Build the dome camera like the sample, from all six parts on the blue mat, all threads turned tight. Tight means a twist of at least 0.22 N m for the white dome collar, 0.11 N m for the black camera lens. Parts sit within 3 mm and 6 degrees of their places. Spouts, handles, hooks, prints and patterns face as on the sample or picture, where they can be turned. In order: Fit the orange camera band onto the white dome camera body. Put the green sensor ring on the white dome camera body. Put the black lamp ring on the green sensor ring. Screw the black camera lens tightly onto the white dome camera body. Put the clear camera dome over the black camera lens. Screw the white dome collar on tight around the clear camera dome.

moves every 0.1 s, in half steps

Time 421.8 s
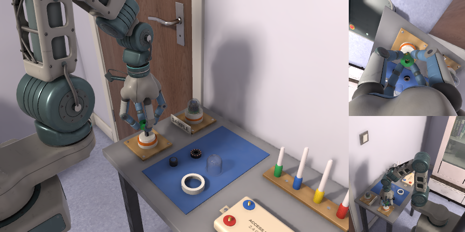C533 R474624429500600500592500540031t500476657i526500658m500526657r476500657e444507388

R500508502
R500508500
R500510500
R500514500
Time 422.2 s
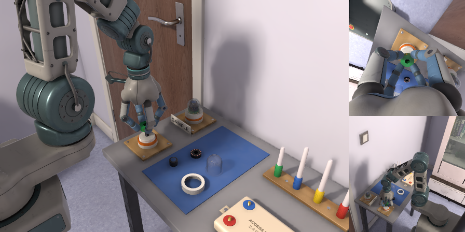C533 R474626429500600500592500540031t500476657i526500658m500526657r476500657e445507390

R500520500
R500526500
R500528498r509500496
R500524500
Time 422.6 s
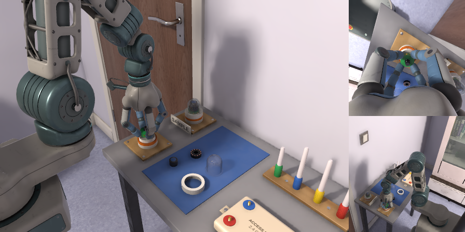C533 R474632429500600500592501540031t500476657i526500658m500526657r476500657e448508394

R500516500
R500512500
hold
hold
R500506500t500503499i493500498m500494498r507500498
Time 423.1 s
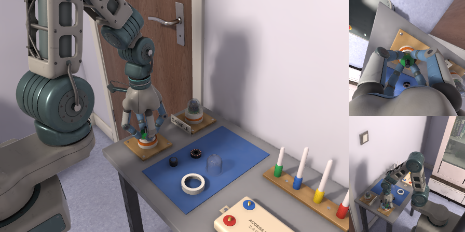C533 R474633429500600500592500540031t500476657i526500658m500525657r477500657e449509396

R500508500t500501499i498500499m500498499r502500499
Rt500499500i501500500m500501500r499500500
Rt500497500i503500500m500503500r497500500
R500504500t500495500i505500500m500506500r495500500
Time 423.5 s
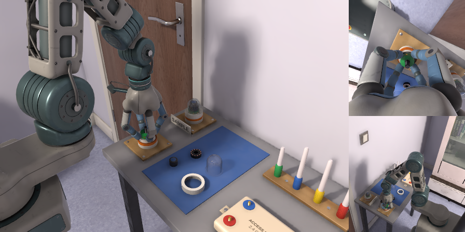C533 R474633429500600500592500540034t500473657i528500658m500526657r475500657e450509396

R500500498t500493500i506500499m500508500r492500500
R500486498500496500500t500495500i505500499m500508500r491500500
R500468500500490500500i502500500m500503501r495500501
R502454500500480500500r499500500
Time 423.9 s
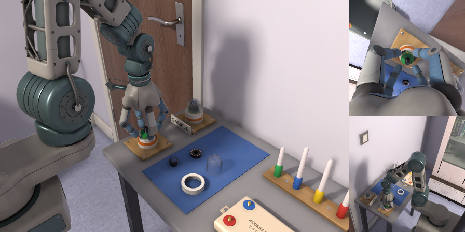C533 R474629429500600500589500545047t500468657i533500657m500534657r467500657e448508393

R510448497500474500500i499500500m500498500
R533458487500472500500r501500500
R561474476498470500500m500499500
R586494467498470502500
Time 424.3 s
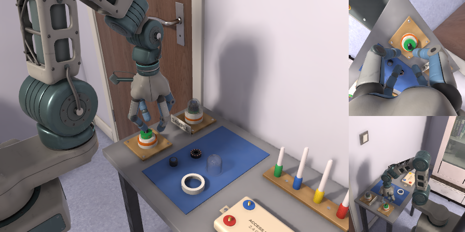C533 R483622426500600499578500563046t500467657i533500657m500532657r468500657e448507386

R598510462500470502500
R601526460500472500500
R596536464500472498500
R579542470500470498500
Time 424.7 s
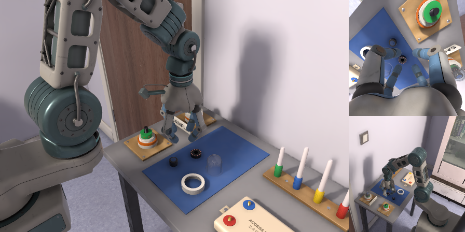C533 R503628418499600499563501578046t500467657i532500657m500532658r468500657e462510386

R561542476500472498500
R536538486500476498500
R517530494500480498500
R506516499
